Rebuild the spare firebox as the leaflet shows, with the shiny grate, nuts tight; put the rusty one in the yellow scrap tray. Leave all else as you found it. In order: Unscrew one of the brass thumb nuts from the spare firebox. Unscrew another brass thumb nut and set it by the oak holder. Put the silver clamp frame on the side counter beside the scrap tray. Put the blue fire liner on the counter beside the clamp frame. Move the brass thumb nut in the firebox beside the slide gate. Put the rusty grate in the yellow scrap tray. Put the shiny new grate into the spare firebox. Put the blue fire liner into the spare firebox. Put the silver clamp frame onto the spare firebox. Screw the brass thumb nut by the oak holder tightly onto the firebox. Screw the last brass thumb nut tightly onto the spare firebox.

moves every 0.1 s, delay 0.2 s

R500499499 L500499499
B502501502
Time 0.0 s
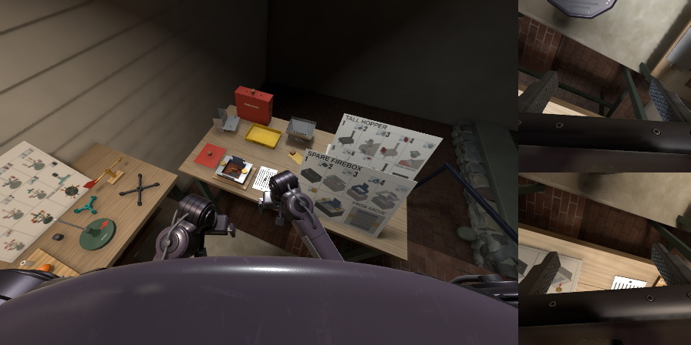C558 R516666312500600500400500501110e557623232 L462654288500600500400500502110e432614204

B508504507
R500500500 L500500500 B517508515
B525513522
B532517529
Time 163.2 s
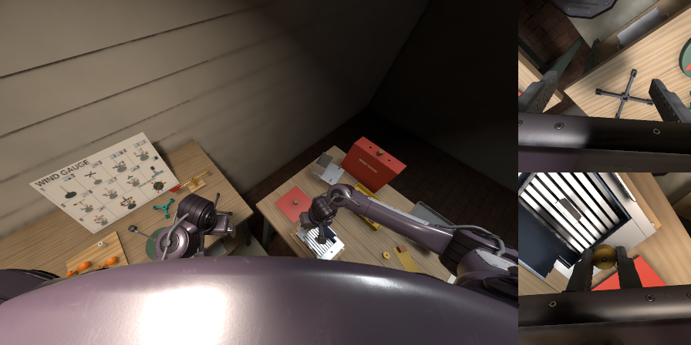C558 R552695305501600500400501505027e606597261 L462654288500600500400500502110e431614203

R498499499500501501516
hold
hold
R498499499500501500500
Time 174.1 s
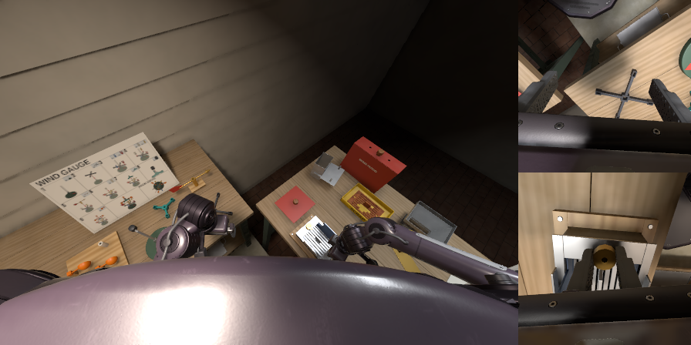C558 R572694281500600500419500441025e621584238 L462654288500600500400500502110e432614204

R499501499500560500500
R499501499500559500500
R499501499500555500512
R499501499500535500500
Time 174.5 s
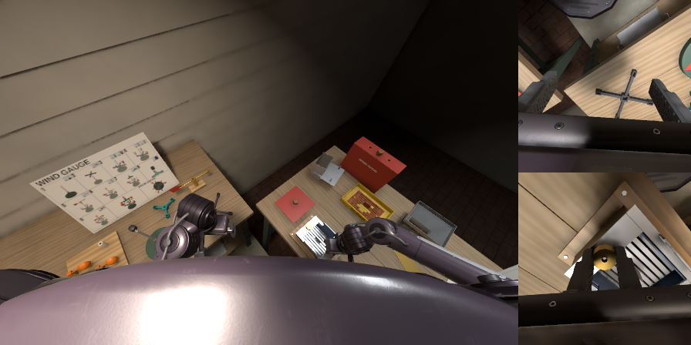C558 R572694281500600500404500527025e619587234 L462654288500600500400500502110e432614204

R499501499500513500500
hold
hold
hold
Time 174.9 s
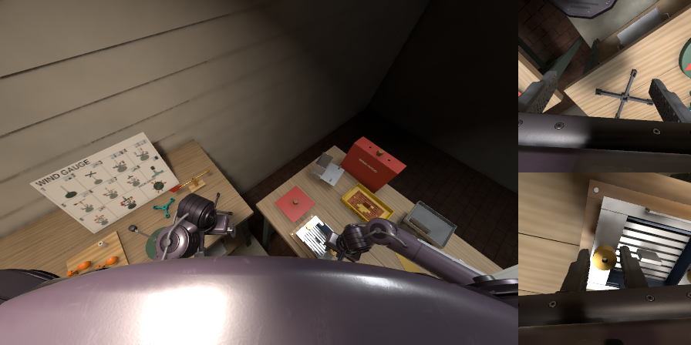C558 R572695281500600500416500555037e618588231 L462654288500600500400500502110e432614204

R499499499500496500500
R499498499500475500500
R499498500500453500500
R499499500501443500500
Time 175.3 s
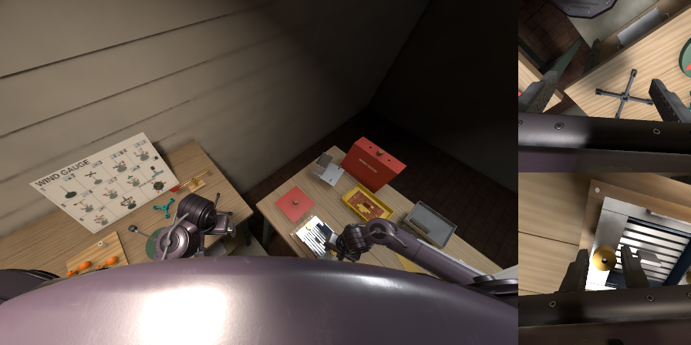C558 R571694281500600499409500540037e618588232 L462654288500600500400500502110e432614204

R499500499500442500500
R500499499500441500500
R499499499500441501500
R499499499500441500500
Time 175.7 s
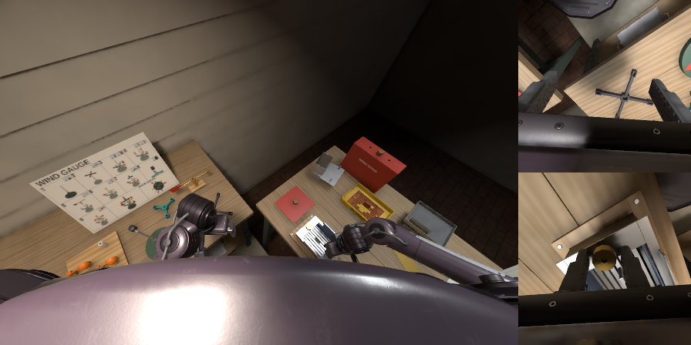C558 R571694281500600500411500455037e620585237 L462654288500600500400500502110e432614204

R499499499500441500500
R499499499500441500500
R499499499500441500500
R499499499500441500500
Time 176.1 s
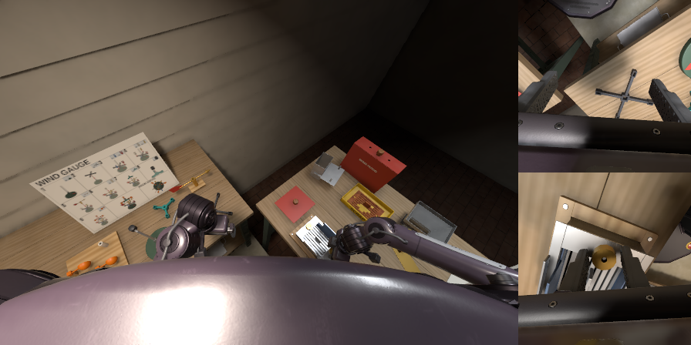C558 R571694281500600500479500402037e621582240 L462654288500600500400500502110e432614204

R499500499501441500500
R499500499501441500500
R499499500500441500500
R500499500500441500500
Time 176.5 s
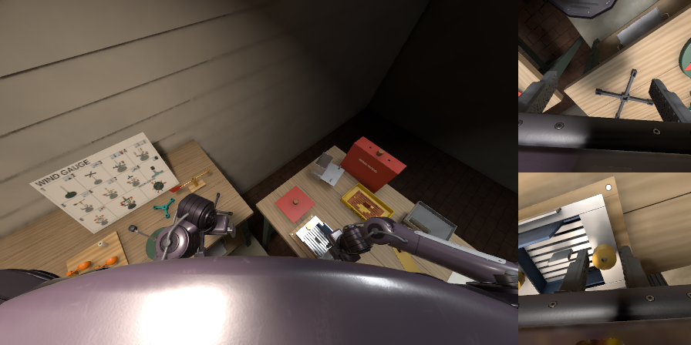C558 R571694281500600500563500423037e622580243 L462654288500600500400500502110e432614204

R500499499500441500500
R499499498500441500500
R499499499500441500500
R499500499500441500500
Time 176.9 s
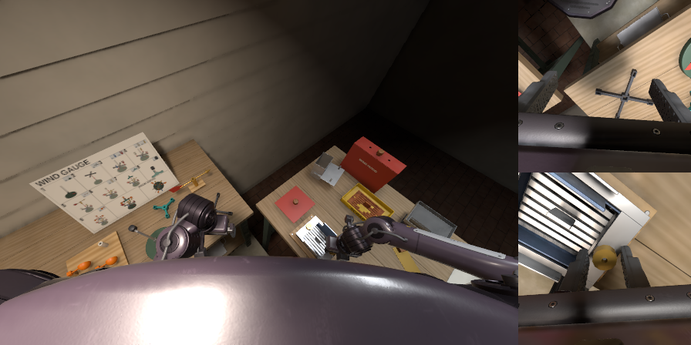C558 R571694281500600500600500502037e622579246 L462654288500600500400500502110e432614204

R499500499500441500500
R499499500500441500500
R499499500500441500500e501495509
R499499499500441500500
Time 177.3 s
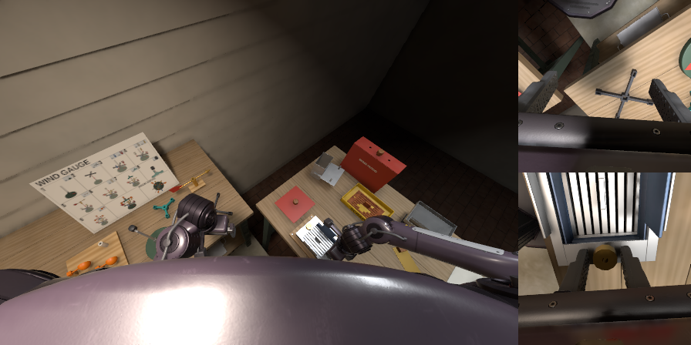C558 R571694281500600500561500579037e622578248 L462654288500600500400500502110e432614204

R499499499500445500479
R499499499500466501500
R499499499500488500500
hold
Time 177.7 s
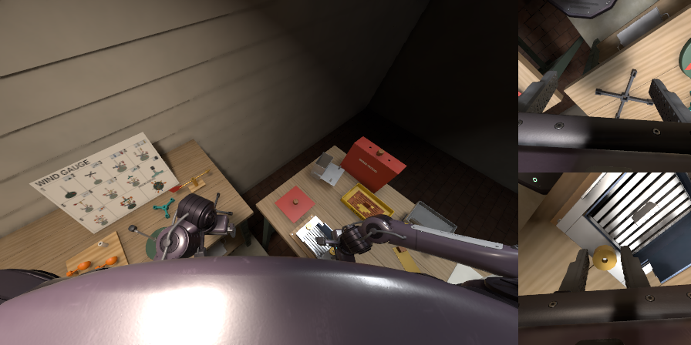C558 R571694281500600500492500600037e623576251 L462654288500600500400500502110e432614204

hold
hold
R499500499500505500500
R499500499500525500500
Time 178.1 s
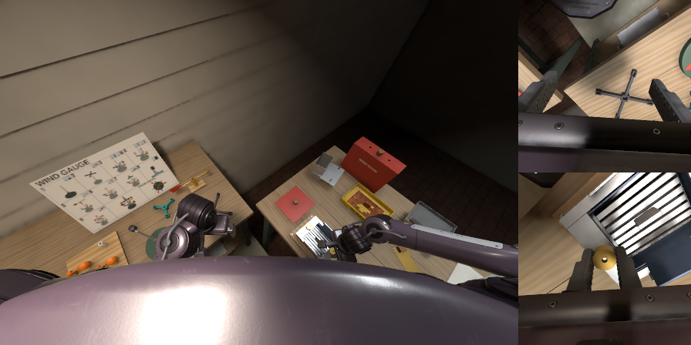C558 R571694281500600500490500599026e623576251 L462654288500600500400500502110e432614204

R499500499500547500500
R499500499500557500500
R499500499500559500500
R499500499500559500500
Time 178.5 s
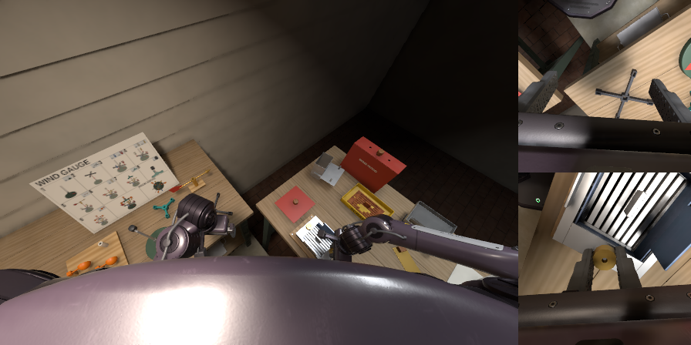C558 R571694281500600500547500588025e622577249 L462654288500600500400500502110e432614204

R499500499500559500500
R499500499500559500500
R499500499500559500500
R499500499500559500500
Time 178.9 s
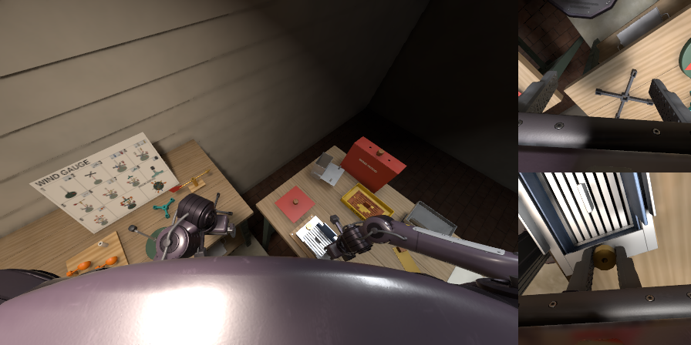C558 R571694281500600500598500518025e622578247 L462654288500600500400500502110e432614204

R499500499500559500500
R499500499500559500500
R499500499500559500500
R499500499500559500500
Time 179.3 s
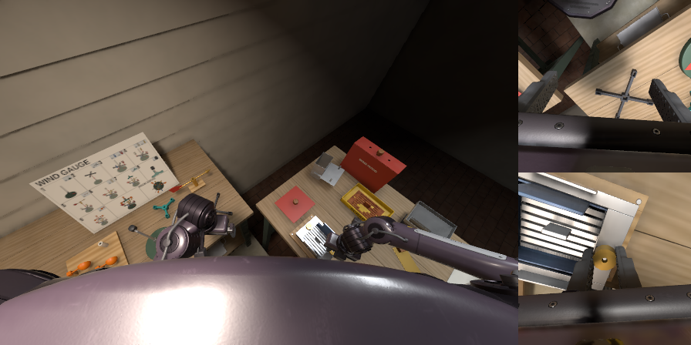C558 R572694281500600500575500434025e622580244 L462654288500600500400500502110e432614204

R498500499500559500500
R498500499500560500500
R498500499500560500500
R498500499500559500500
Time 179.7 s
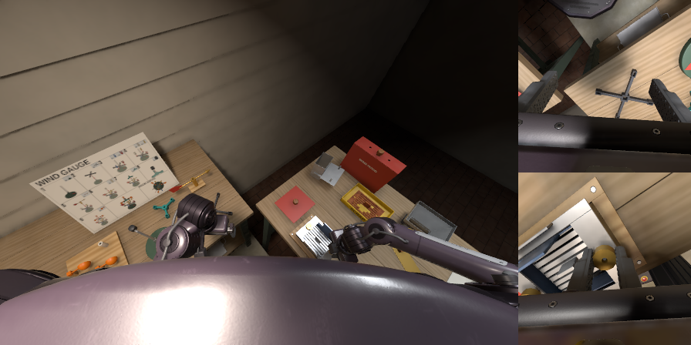C558 R571694281500600500495500400025e621582241 L462654288500600500400500502110e431614204

R498500499500559500500e498504496
R498500499500559500500
R498500499500559500500
R498500500500559500500
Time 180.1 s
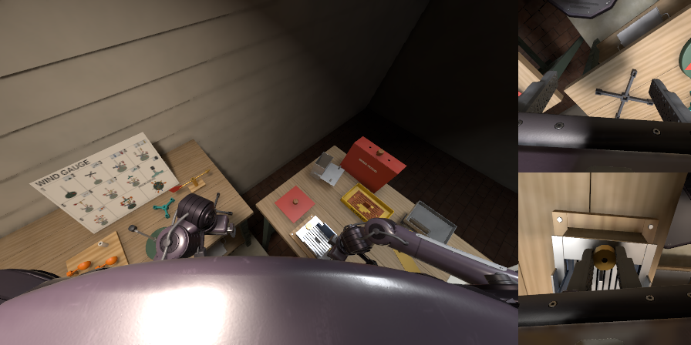C558 R571694281500600500419500442025e620583238 L462654288500600500400500502110e431614204

R499500500500559500500
R499500500500559500500
R499500500500555500512
R499500500500534500500
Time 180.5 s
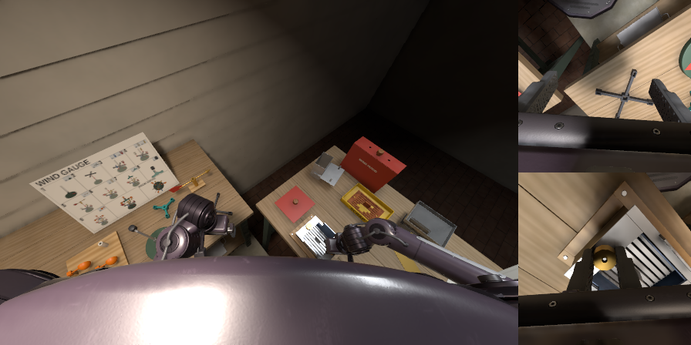C558 R571694281500600500404500527025e619587234 L462654288500600500400500502110e432614204

R499500500500512500500
hold
hold
hold
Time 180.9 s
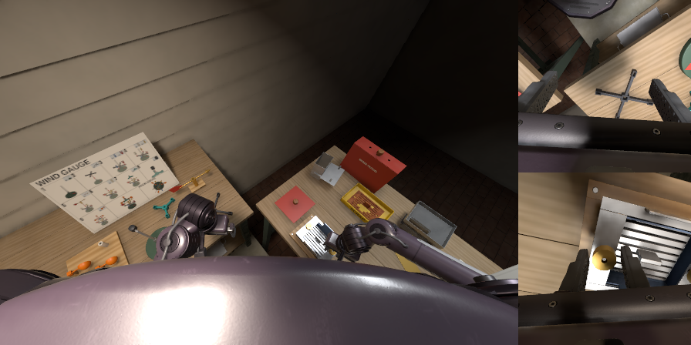C558 R571695281500600500417500555037e618588232 L462654288500600500400500502110e432614204

R499499498500475500500
R499499499500450500500
R499499500500442500500
R499499499500441500500
R500499499500441500500
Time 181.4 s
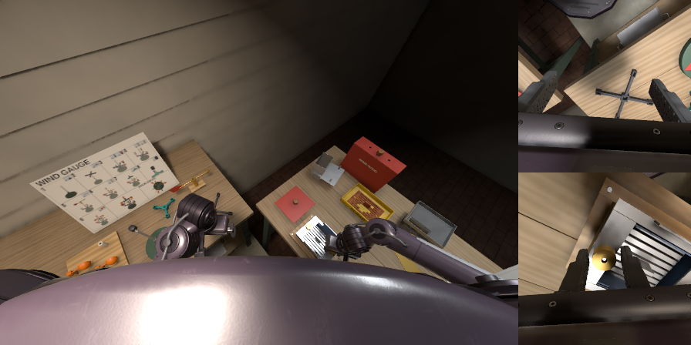C558 R571695281500600500401500510037e619586235 L462654288500600500400500502110e432614204

R499499499500441500500
R499499499500441500500
R499499499500441500500
R499499499500441500500
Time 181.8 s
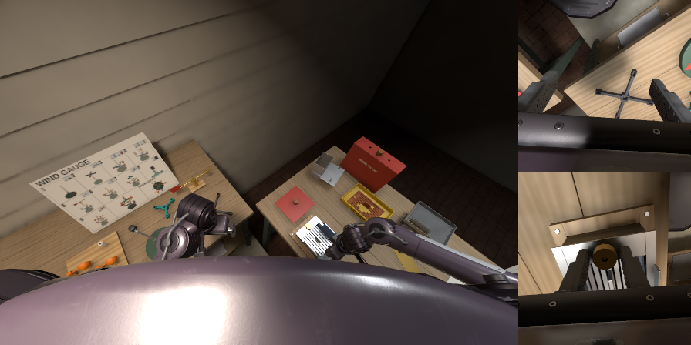C558 R571694281500600500430500428037e621583239 L462654288500600500400500502110e432614204

R499499499500441500500
R499500499500441500500
R499500499500441500500
R500499499500441500500
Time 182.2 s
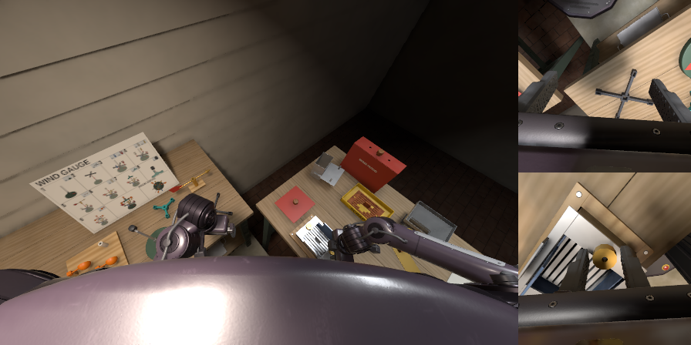C558 R571694281500600500512500401037e621581242 L462654288500600500400500502110e432614204

R499499499500441501500
R499499499500441501500
R499499499501441500500
R499499499501441500500
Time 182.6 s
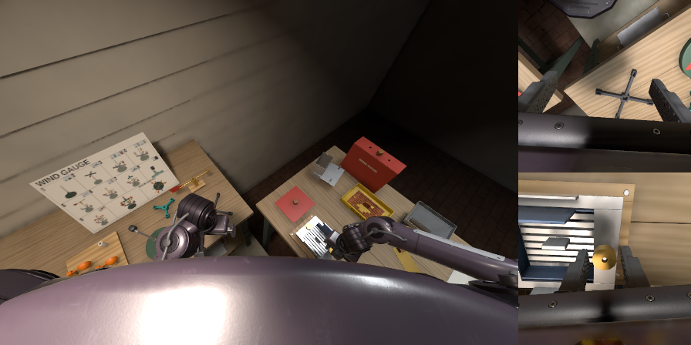C558 R571694281500600500585500448037e622580245 L462654288500600500400500502110e432614204

R499500499500441500500
R499500499500441500500
R499499499500441500500
R500499499500441500500
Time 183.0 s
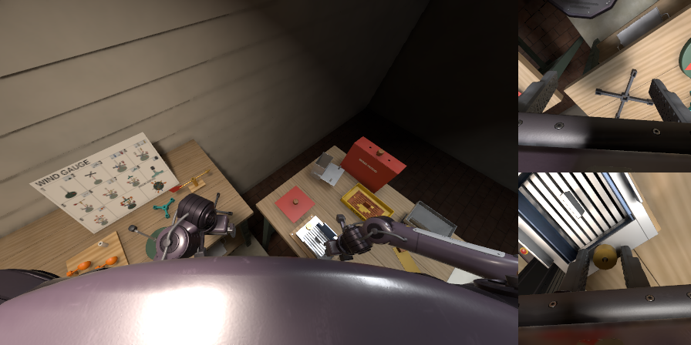C558 R571695281500600500594500535037e622578247 L462654288500600500400500502110e432614204

R499499499500441500500
R499499499500441500500
R499499499500445500479
R499499500500466500500
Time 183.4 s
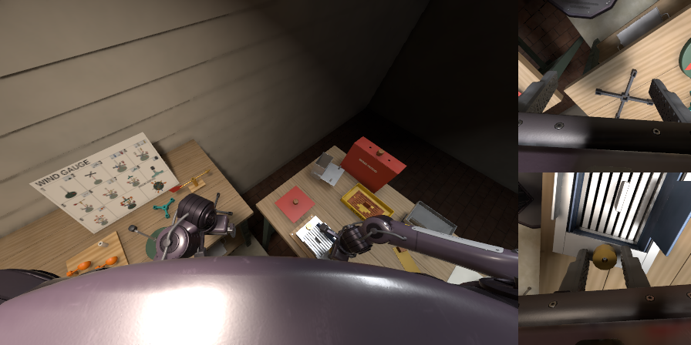C558 R571694281500600500531500595037e622577249 L462654288500600500400500502110e431614204

R499500499500488500500
R499500499
hold
hold
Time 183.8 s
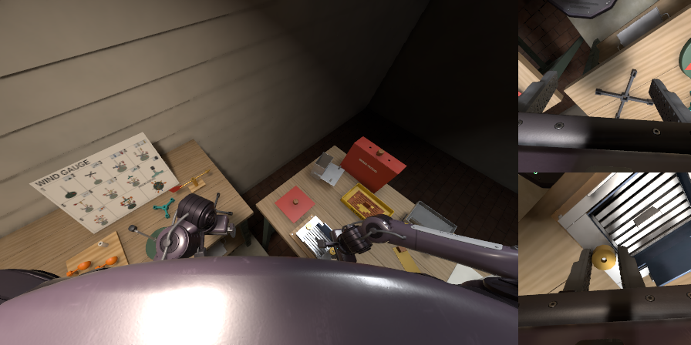C558 R571694281500600500490500599026e622577250 L462654288500600500400500502110e432614204

R499500499500505500500
R499500499500525500500
R499500499500547500500e500501499
R499500499500557500500
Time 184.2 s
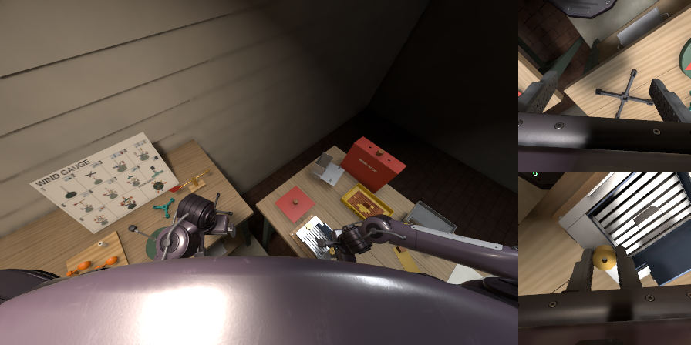C558 R571694281500600500506500600026e622577250 L462654288500600500400500502110e432614204

R499500499500559500500
R499500499500560500500
R499500499500559500500
R499500499500559500500
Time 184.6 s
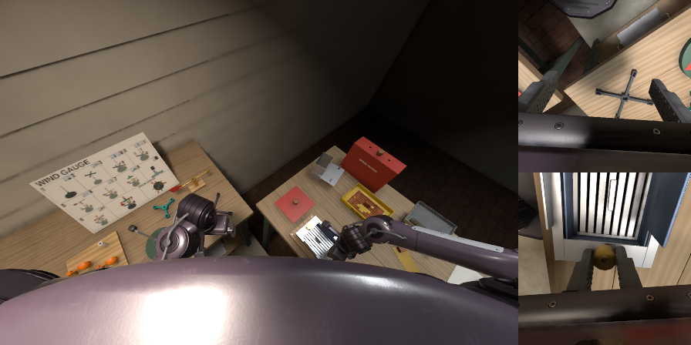C558 R571694281500600500581500559026e622578248 L462654288500600500400500502110e432614204

R499500499500559500500
R499500499500559500500
R499500499500559500500
R499500499500559500500
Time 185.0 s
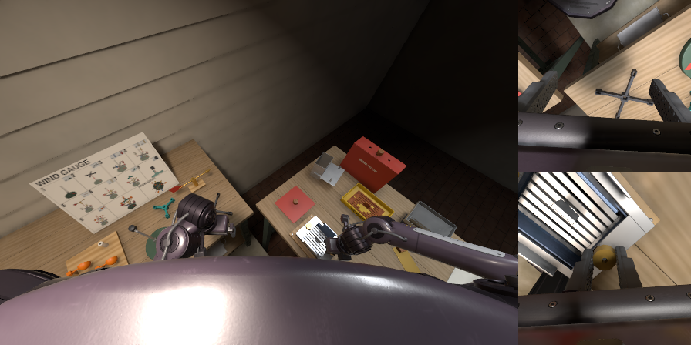C558 R571694281500600500596500473026e622579245 L462654288500600500400500502110e432614204

R499500499500559500500
R499500499500559500500
R499500499500559500500
R499500499500560500500
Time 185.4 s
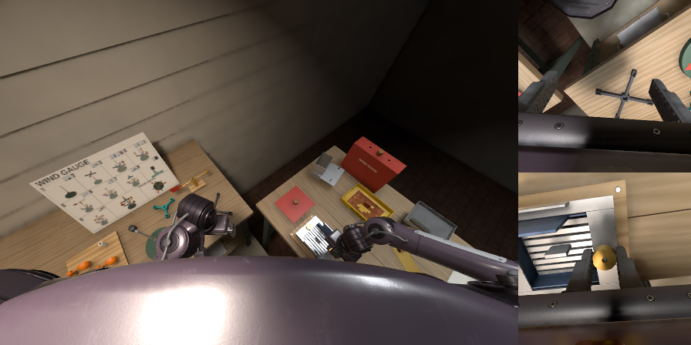C558 R572694281500600500539501408026e622581243 L462654288500600500400500502110e432614204

R498500499499559500500
R498500499499559500500
R499500499500559500500e498504496
R499500499500559500500
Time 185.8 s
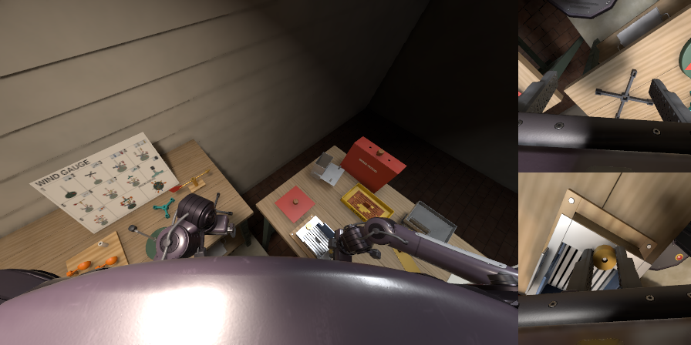C558 R571695281500600500452500412025e621583239 L462654288500600500400500502110e432614204

R499500499500559500500
R499500499500559500500
R499500499500559500500
R499500499500559500500
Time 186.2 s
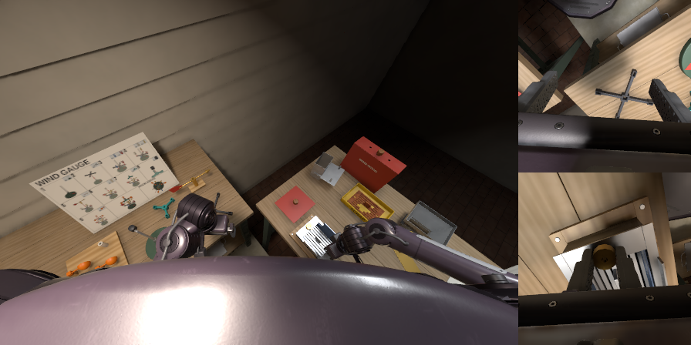C558 R571694281500600500402500483025e620585236 L462654288500600500400500502110e432614204

R499500499499555500512
R499500499499534500500
R499500499500512500500
hold
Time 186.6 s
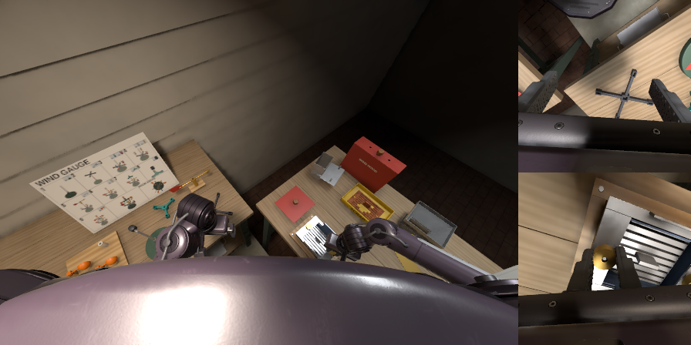C558 R572694281500600500415500553025e618588232 L462654288500600500400500502110e432614204

hold
hold
R499499499500496500500
R499499499500475500500
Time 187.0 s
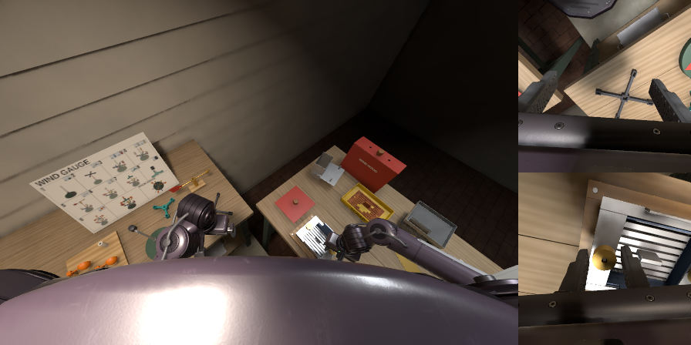C558 R571695281500600500417500555037e618588232 L462654288500600500400500502110e432614204

R499499500500452500500
R499499500500443500500
R500499499501442500500
R500499499501441500500
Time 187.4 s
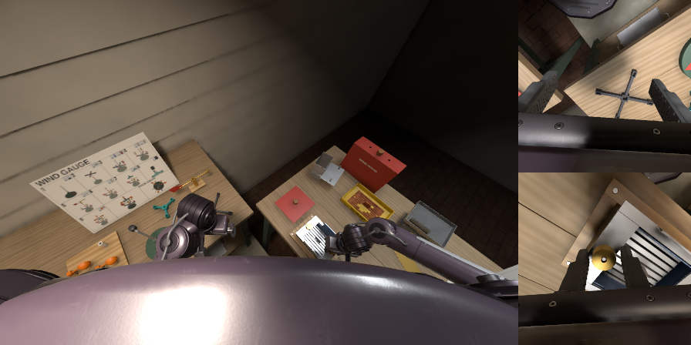C558 R571695281500600500400500499037e619586235 L462654288500600500400500502110e432614204

R499499499500441500500
R499499499500441500500
R499499499500441500500
R498499499501440500500
